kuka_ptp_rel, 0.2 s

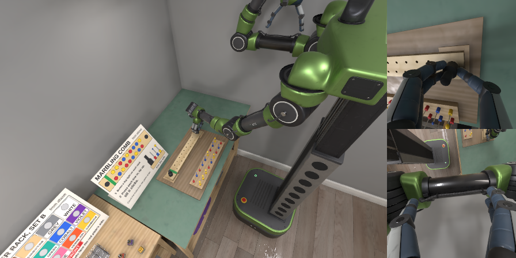R joints 0 79 130 0 112 0, 260 -221 1525, 0 0 -100, 100 0 0, 126, tips 0 -75 146, 12 74 147, -12 74 147. L joints -14 30 53 27 -80 94, 623 63 852, 3 22 -97, -10 -97 -22, 18, tips 0 18 144, 12 -17 146, -12 -18 146. Torso joints 726. Base. Camera 77 759 1898, 42 -50 -76, -83 -55 -9

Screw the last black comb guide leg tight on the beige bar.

R: PTP_REL {A1 0.04, A2 -0.07, A3 -0.06, A4 0.02, A5 0.11, A6 -0.03}
L: PTP_REL {A1 -0.45, A2 2.20, A3 -3.78, A4 -4.44, A5 -9.40, A6 -22.70}
L: GRIP(3.6)
